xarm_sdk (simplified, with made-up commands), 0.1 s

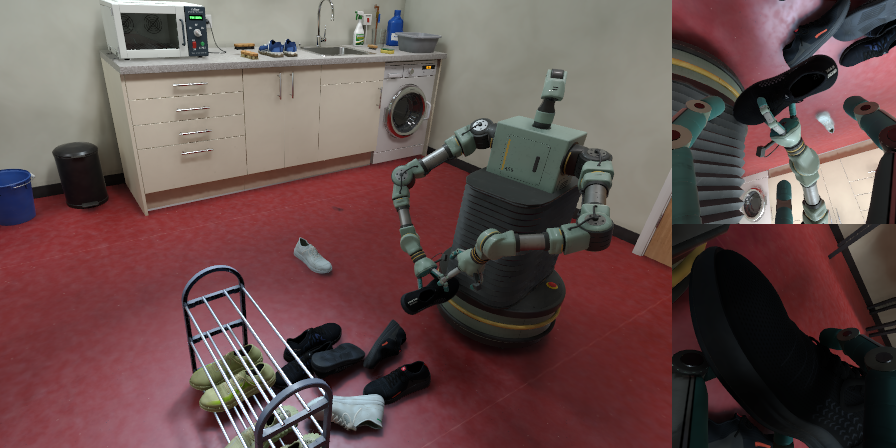R 421 -54 304, 14 83 -54, 94 6 34, 60, tips 0 -34 145, 44 21 146, -27 15 145. L 506 39 483, -19 -49 -85, 98 -17 -11, 126, tips 0 71 146, 61 -36 147, -61 -35 147. Base. Camera 1673 615 1336, -61 -62 -48, -73 68 6
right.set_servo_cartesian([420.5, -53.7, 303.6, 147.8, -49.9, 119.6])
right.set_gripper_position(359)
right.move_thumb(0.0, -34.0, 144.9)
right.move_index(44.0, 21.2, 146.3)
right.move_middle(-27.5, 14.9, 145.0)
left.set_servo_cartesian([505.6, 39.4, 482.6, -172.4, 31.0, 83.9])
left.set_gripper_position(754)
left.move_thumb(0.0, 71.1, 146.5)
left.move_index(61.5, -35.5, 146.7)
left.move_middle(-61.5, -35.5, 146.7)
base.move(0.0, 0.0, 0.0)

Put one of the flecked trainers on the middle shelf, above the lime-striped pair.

right.set_servo_cartesian([395.9, -53.3, 323.0, 136.8, -49.2, 137.0])
right.set_gripper_position(270)
right.move_thumb(1.0, -22.0, 140.9)
right.move_index(7.0, -0.8, 132.3)
right.move_middle(-8.3, 17.8, 139.0)
left.set_servo_cartesian([514.7, 15.4, 467.4, -170.6, 32.0, 89.4])
left.set_gripper_position(752)
left.move_thumb(0.0, 71.2, 146.1)
left.move_index(61.5, -35.1, 146.4)
left.move_middle(-61.5, -35.1, 146.4)
base.move(0.0, -0.2, 0.0)
